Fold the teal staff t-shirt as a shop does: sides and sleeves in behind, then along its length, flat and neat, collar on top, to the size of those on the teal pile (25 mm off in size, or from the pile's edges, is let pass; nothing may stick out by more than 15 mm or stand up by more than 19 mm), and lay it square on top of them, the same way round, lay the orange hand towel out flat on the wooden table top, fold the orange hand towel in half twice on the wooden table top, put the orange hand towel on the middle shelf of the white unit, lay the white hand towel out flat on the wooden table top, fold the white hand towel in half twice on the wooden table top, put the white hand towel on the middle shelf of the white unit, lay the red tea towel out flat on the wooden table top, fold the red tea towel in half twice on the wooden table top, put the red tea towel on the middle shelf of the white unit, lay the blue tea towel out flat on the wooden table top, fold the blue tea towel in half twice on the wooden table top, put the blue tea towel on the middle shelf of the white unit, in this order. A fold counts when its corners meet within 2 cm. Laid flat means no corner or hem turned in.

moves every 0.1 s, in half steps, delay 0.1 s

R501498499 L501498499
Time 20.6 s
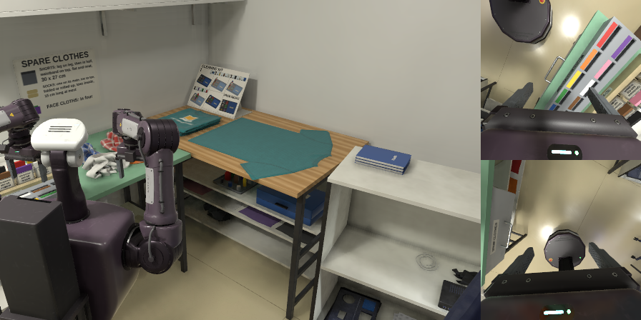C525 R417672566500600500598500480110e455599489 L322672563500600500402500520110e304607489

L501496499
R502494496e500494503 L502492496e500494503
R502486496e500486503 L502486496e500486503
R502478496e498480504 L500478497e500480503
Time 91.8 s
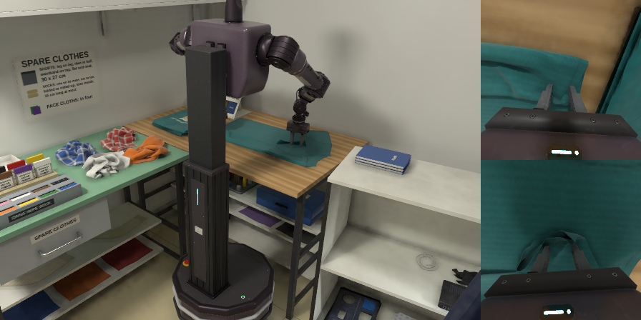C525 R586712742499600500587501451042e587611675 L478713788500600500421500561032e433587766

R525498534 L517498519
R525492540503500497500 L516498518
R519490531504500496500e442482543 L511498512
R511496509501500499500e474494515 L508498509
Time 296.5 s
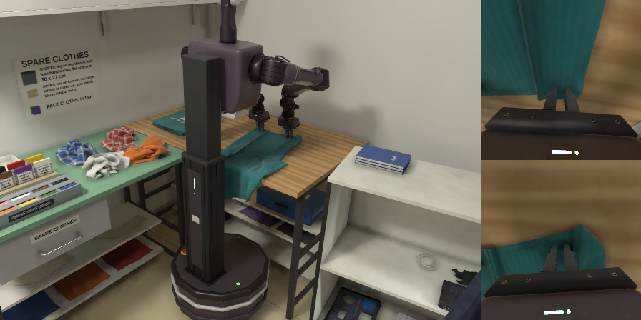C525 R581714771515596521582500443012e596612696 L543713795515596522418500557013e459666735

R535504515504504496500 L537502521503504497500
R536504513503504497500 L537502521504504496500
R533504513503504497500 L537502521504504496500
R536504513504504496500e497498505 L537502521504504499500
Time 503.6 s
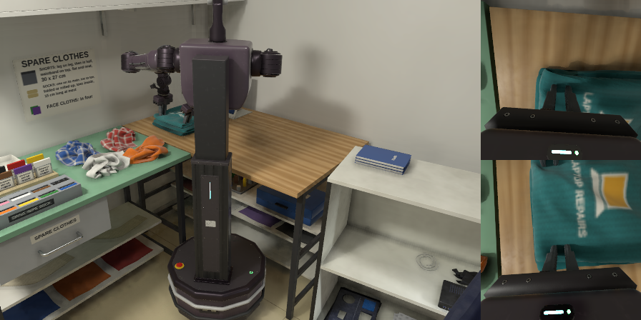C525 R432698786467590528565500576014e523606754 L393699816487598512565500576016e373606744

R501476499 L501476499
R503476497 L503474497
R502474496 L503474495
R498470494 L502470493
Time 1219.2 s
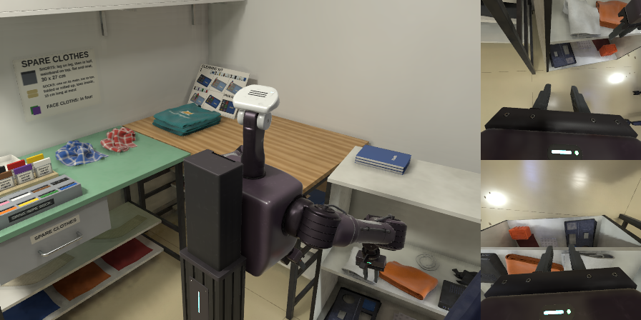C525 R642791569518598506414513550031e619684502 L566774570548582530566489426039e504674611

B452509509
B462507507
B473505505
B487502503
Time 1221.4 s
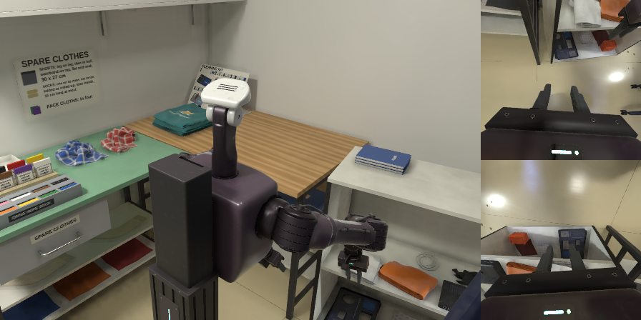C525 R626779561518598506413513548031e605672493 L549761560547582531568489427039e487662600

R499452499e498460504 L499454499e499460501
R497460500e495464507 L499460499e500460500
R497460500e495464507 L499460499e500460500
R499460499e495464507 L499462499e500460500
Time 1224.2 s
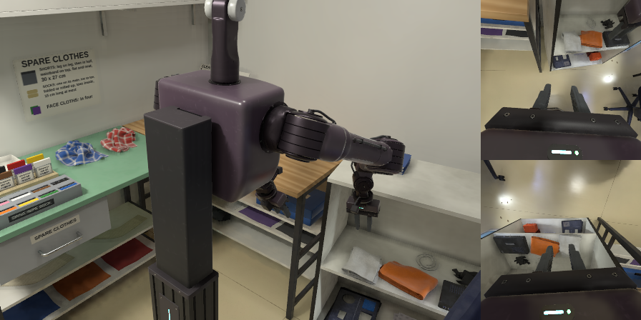C525 R626719561518598506413513548031e605611494 L549702560547582531568489427039e487602599

R499496499
R499498499
hold
hold
R493492498501506501500 L494494505499494499500
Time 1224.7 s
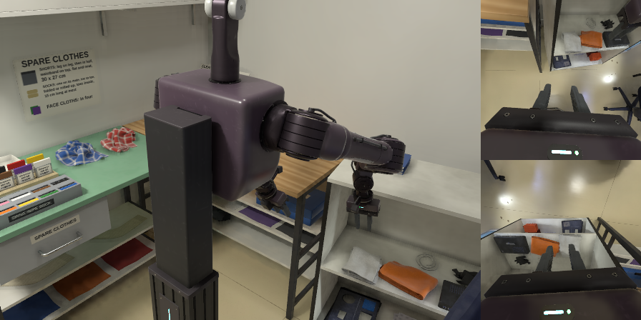C525 R626719561518598506413513548031e605611494 L550702560547582531568489427039e487601599

R489486497501514501500 L491490514495488497500
R483482493501522501500 L485488522492482494500
R478478493504528502500 L481484527491478492503
R478476493505530503500 L480484529491476492500
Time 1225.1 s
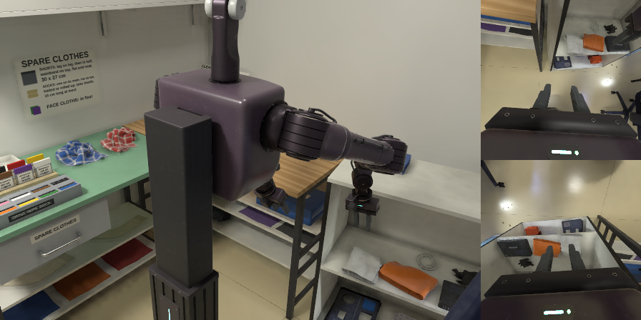C525 R623715561517598505421510561031e606611491 L547699565546582533576482437039e481601602

R478474493504530504500 L480484529491474492500
R476476494504530504500 L480484529489474494500
R479476495503530503503 L481484530489476494504
R478476493504530504500 L480484529491476492500
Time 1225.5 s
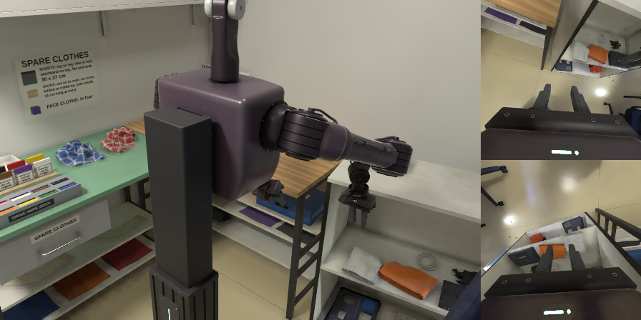C525 R619711560516599505435506576031e607611488 L543696571544583535584475453043e471601605

R476476494505530503500 L478484530489474491500
R478476493503530503500 L477484528489474494500
R478476493504530504500 L480482529489476494500
R478478493504530504500 L481484530491476492500
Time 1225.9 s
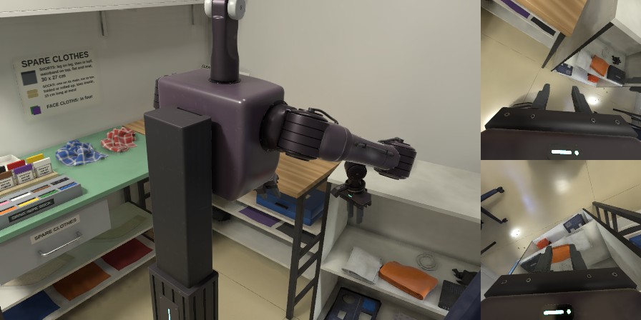C525 R614706559514599504454502589034e608611486 L539693577542583536590467472043e461600606

R478478493503530503500 L483484529491474492500
R479476495503530503500 L480486529489474494500
R478476493504530504503 L480484529491476492503e467488502
R478476493505530503500 L481484530491476492500
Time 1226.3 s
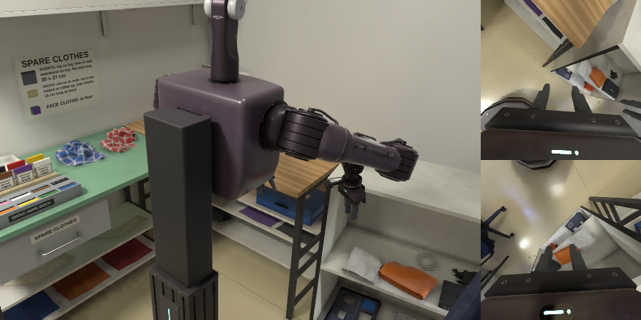C525 R609701557512599504479498598034e609611484 L534690585540584537591459495043e453599607

R478476493505530503500e506488500 L480484529489474494500
R478476493504530504500e507478505 L480484529489474494500
R479476495504530504500e505478506 L483484529491476492503
R479478495504530504500e505480506 L481484530491476492500
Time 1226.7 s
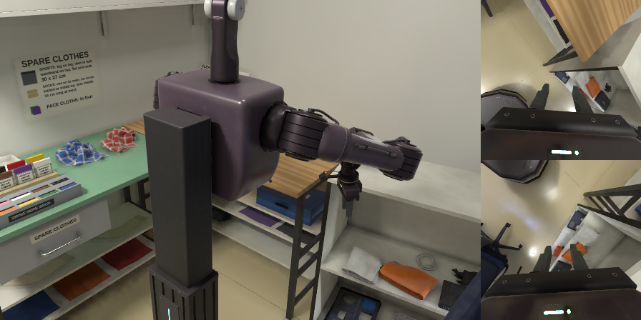C525 R604696556510599505502494600037e611608483 L530686592537585538588455516047e445597606

R479478492503530503500e505478506 L480484529491474492500
R478476493503530503500e505478503 L480484529489474494500
R478476493504530504500e505478503 L481484527489476494500
R479478492504530504500e505476503 L481484527491476492500
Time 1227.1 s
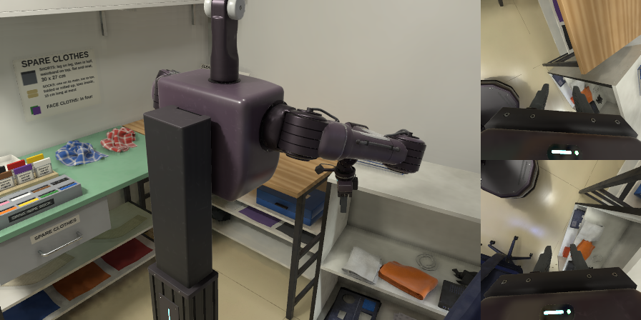C525 R600691555509599506526492596037e612603483 L526683598534586538580452536047e438595605

R481476493504530504503e504476504 L481482527491474492503
R478476493504530504500e502478506 L481482530491474492500
R478476493504530504500e504476502 L481484530489476494500
R478476493504530504500e502474506 L480484529489476494500
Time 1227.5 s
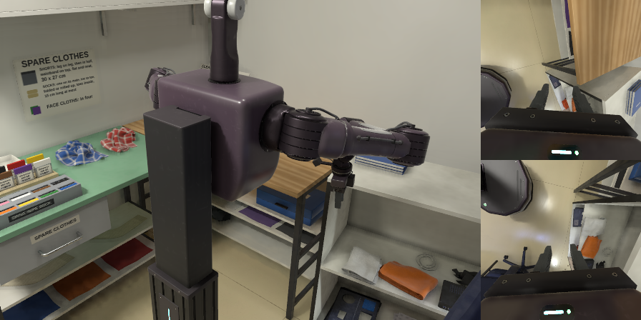C525 R595686554507599507547490587037e613597482 L522680605532587537568452555047e432593604

R481478493504528502500e502472506 L481486527491476492500
R483482493504524502500e501480504 L485488522492480494500
R488486495503516503500e501488501 L489490515495486497500
R495492497500508503500e500496503 L495494507
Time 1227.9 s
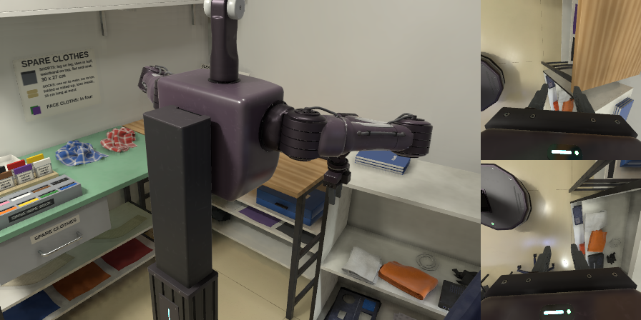C525 R592682553507599508562489578040e614593482 L519677610530588536558453566050e428592602

Re498498507 L500496500499498499500
R500500497500500500500 L500498497
hold
hold
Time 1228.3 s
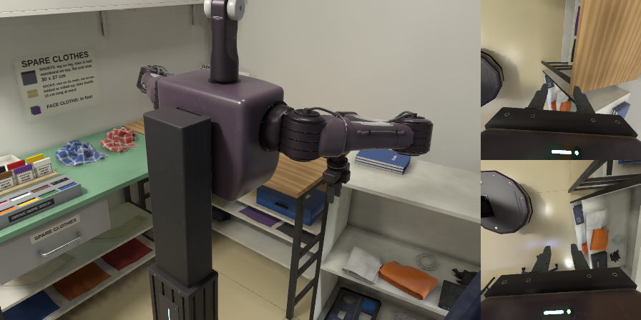C525 R592682553507599508563490577040e614592483 L519677611530588536556453568050e427592602

hold
hold
L500498497
R500500497
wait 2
R500498497
B502501502
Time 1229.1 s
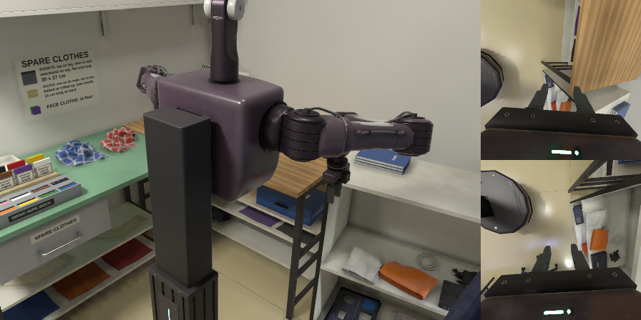C525 R592682553507599508563489577040e614592482 L519677610530588536556453568050e427592602

B506504509
B513509519
B520513529
L497502505500500500500 B526518538
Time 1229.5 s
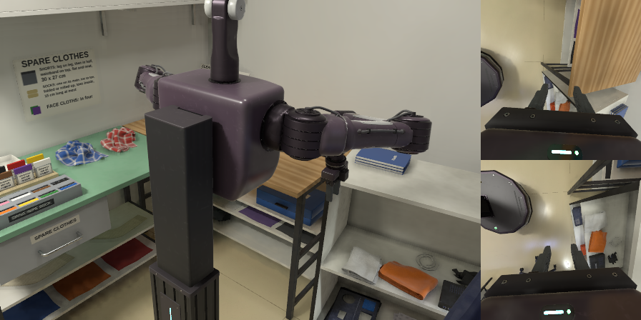C525 R589682564506599509559489580040e615592495 L513676617528588538553453571050e422592605

B531522546
L497500500 B535526553
B539529560
B542531565
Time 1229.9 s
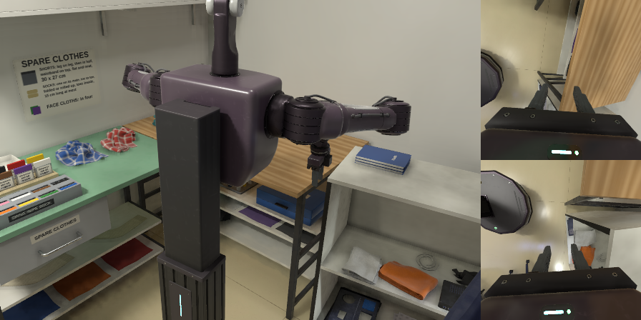C525 R578682593505599509548490587040e612592534 L496677636523588541543453577050e404592612

B545533568
B546534570
B547535571
B546535571
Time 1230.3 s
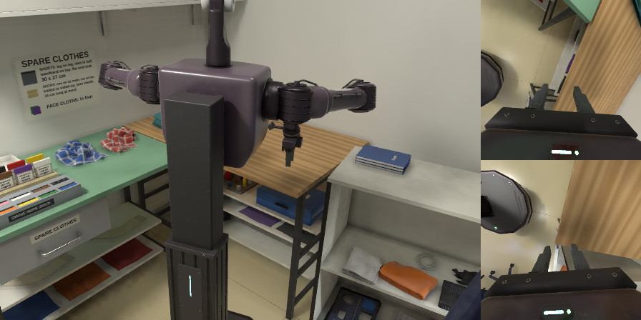C525 R549682640503599510526490596040e599592584 L459677662512588545523453585050e379592616

B545534569
B543532565
B540529560
B535526554
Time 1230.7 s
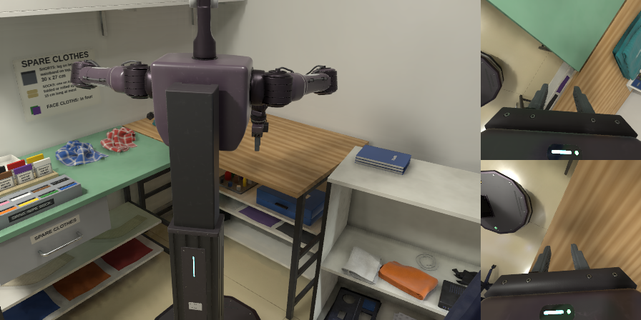C525 R520682669501599510508490599040e577592628 L428677675504588547507453588050e355592615

B531522547
B526518539
B520514531
B514510521
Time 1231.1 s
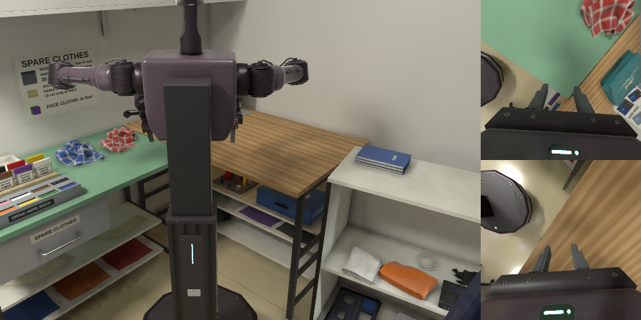C525 R495682688500599510494490599040e559592652 L403677680498588547495453588050e341592612

B508505511
B504501506
B506498510
B512497521
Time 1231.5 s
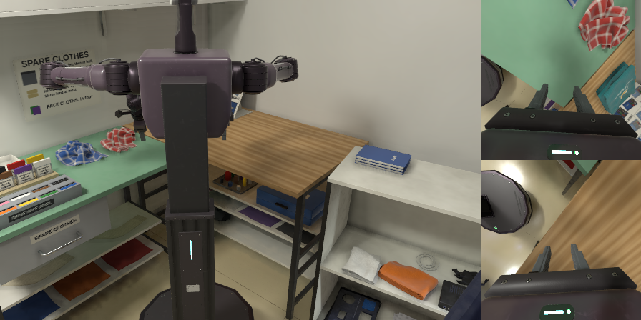C525 R489682692499599511490489599040e555592658 L397677681496588547492453588050e338592611

B519497533
B525496544
B531496553
B536495561
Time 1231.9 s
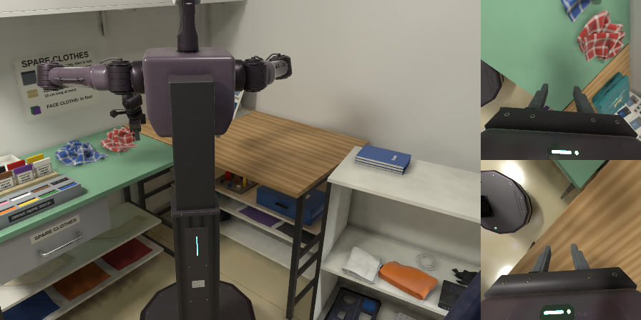C525 R476682703498599510480489597040e543592680 L386677682491588546482453586050e334592605

B540495567
B542495572
B543495575
R500498497 B544494577
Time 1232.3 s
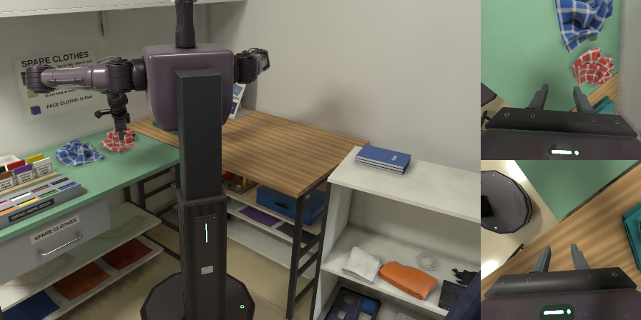C525 R448682720496599510460489591040e517592712 L364677681481588543465453581050e330592594

B544495577
B543495575
B541495570
B538495565
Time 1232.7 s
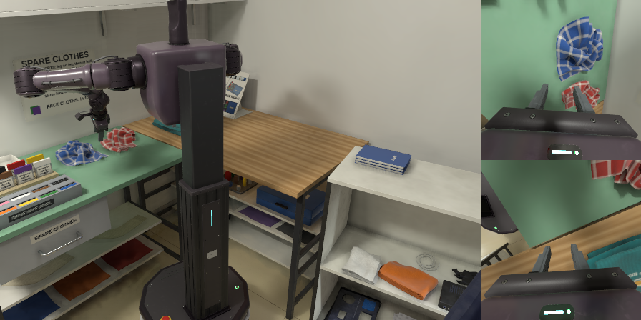C525 R409682733493599508438490578040e483592740 L338677673471588537445453569050e327592582

B534495558
B529496550
B523497540
B517497530
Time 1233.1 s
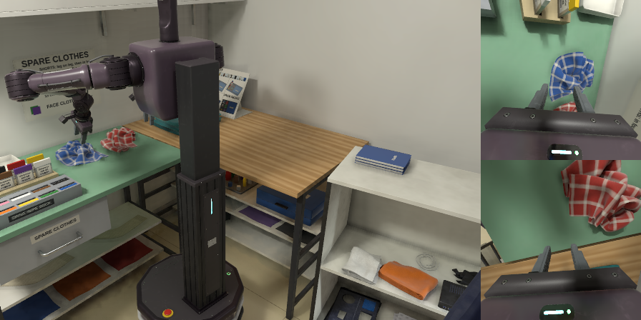C525 R386682735492599507427490568040e456592754 L325677666466588532436453561050e327592573

B510498519
hold
hold
hold
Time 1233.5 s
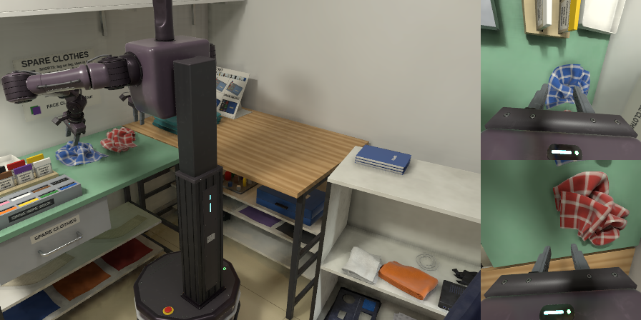C525 R379682735492599507424490564040e451592756 L321677663464588531433453557050e328592571

hold
hold
hold
hold
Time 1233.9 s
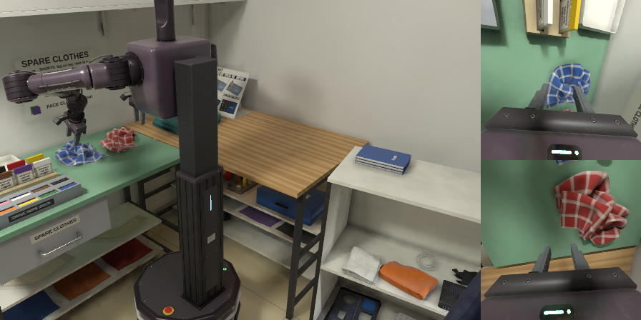C525 R380682735492599507424489565040e451592756 L321677663464588531433453557050e328592572

hold
hold
hold
R497510497e486494496
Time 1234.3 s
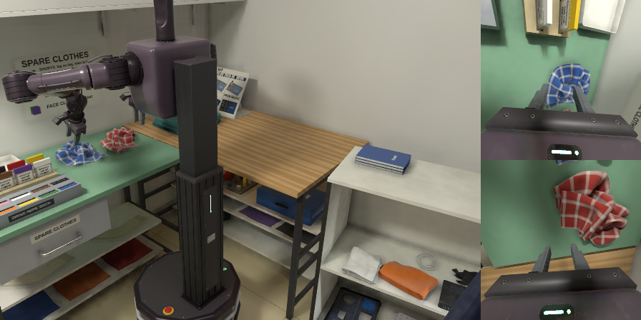C525 R380682735492599507424489564040e451592756 L321677663464588531433453557050e328592571

R492526497499500499500e475494493
R485540495497500497500e465506488
R481550490496502496500
R481552490496502496500
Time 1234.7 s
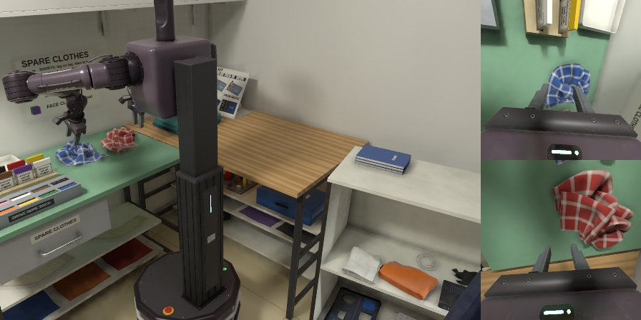C525 R376690733495600505425493565040e444593754 L321677663464588531433453557050e328592572

R479552492497500497500
R479554492497500497500
R482552492496500496500
R486542494
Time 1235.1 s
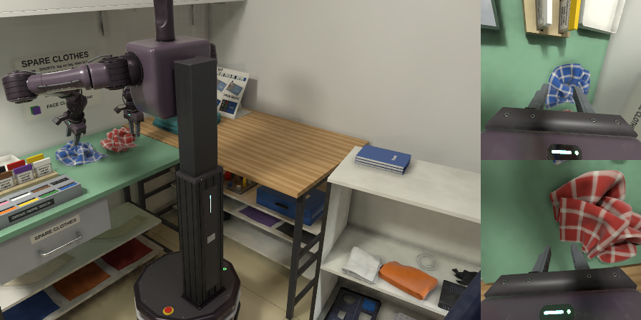C525 R371702732498600502424497565040e436600749 L321677663464588531433453557050e328592572

R489528494497502500500
R497514497
R501502499500500500500
R503498500
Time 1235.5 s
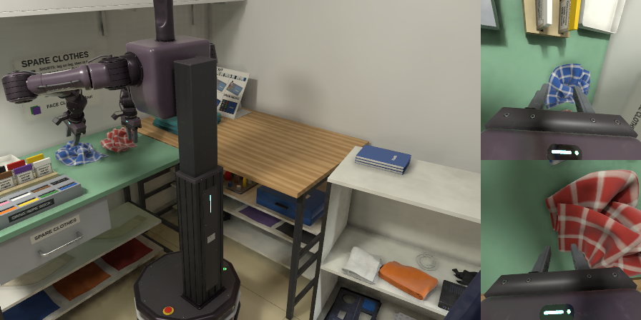C525 R370707731499600501425499566040e434603747 L321677663464588531433453557050e328592571

hold
R501500501
R501506501
R501512501500502500500
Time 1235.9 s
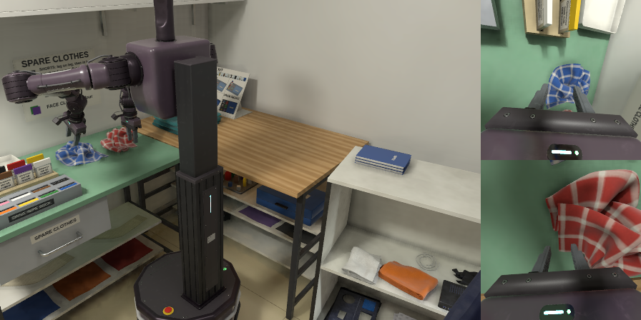C525 R369707731499600501425498566040e434603747 L321677663464588531433453557050e328592571

R500518503500504500500
R501522504500506500503
R503522503500506500500
R501518501500506500500
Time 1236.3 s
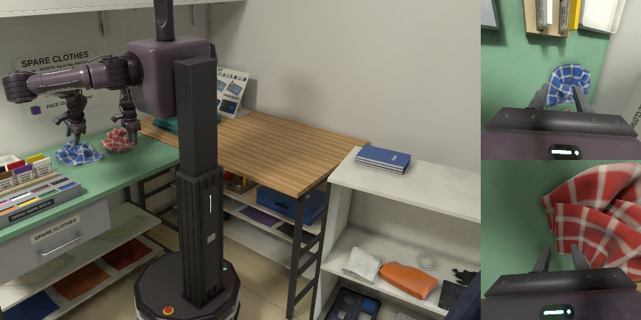C525 R369712732499600501427499569040e433606745 L321677663464588531433453557050e328592571

R503514500
R503510500
hold
R501502499
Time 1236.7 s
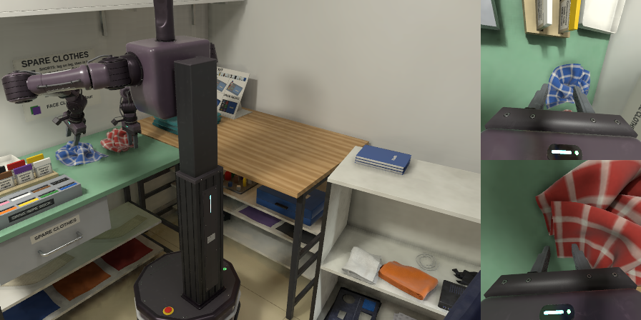C525 R369714732500600501429499570042e432607744 L321677663464588531433453557050e328592571

hold
hold
R501502501500500503494
R498502504501500504488
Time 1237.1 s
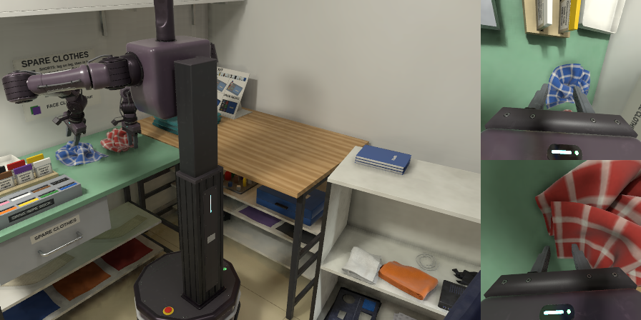C525 R369714732499600501429498570042e432607745 L321677663464588531433453557050e328592572

R497500505
R497500505500500500482
R497502505
R500502503501498501492
